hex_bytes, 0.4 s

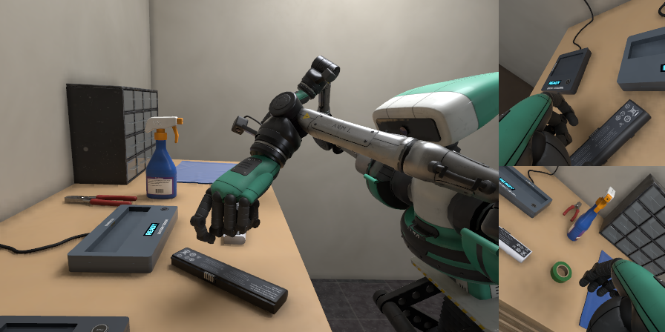R 104 99 846, -1 100 0, -100 -1 -5, 74, tips 15 2 125, 21 91 125, 4 92 125, -12 92 122, -27 94 108. L -24 212 421, -4 100 -2, 71 4 70, 32, tips 15 -14 109, 16 -79 109, 6 -44 74, -10 -40 66, -22 -39 60. Camera 278, 1 22 98, 100 -5 0

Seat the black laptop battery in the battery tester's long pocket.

7F97F67FA8008008003958008008008008008008008008008008008008008008007E47A293C8137BB614AAC800800800800800800800800800800800800800800800
